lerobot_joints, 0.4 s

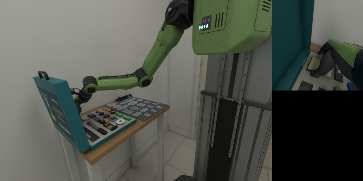R joints 11 32 83 -69 79, 536 -462 853, 27 8 -96, 30 -95 0, 45, tips 15 6 125, 15 87 126, 6 44 74, -10 40 66. Torso joints 771. Base. Camera 536 236 1159, -48 -84 -27, -86 51 -6
{"j1.pos": 11.3, "j2.pos": 31.7, "j3.pos": 82.5, "j4.pos": -68.9, "j5.pos": 78.7, "grip.pos": 47, "thumb_x.pos": 15.0, "thumb_y.pos": 5.8, "thumb_z.pos": 124.5, "index_x.pos": 15.0, "index_y.pos": 87.3, "index_z.pos": 125.8, "middle_x.pos": 6.0, "middle_y.pos": 43.6, "middle_z.pos": 74.0, "ring_x.pos": -9.9, "ring_y.pos": 40.3, "ring_z.pos": 65.8, "t1.pos": 771.3, "forward.pos": 0.0, "left.pos": 0.0, "turn_left.pos": 0.0}

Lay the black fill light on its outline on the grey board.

{"j1.pos": 11.5, "j2.pos": 30.8, "j3.pos": 79.3, "j4.pos": -65.6, "j5.pos": 78.1, "grip.pos": 47, "thumb_x.pos": 15.1, "thumb_y.pos": 6.2, "thumb_z.pos": 124.4, "index_x.pos": 15.0, "index_y.pos": 87.2, "index_z.pos": 125.8, "middle_x.pos": 5.8, "middle_y.pos": 44.0, "middle_z.pos": 73.7, "ring_x.pos": -10.4, "ring_y.pos": 40.1, "ring_z.pos": 65.4, "t1.pos": 771.3, "forward.pos": 0.0, "left.pos": 0.0, "turn_left.pos": 0.0}
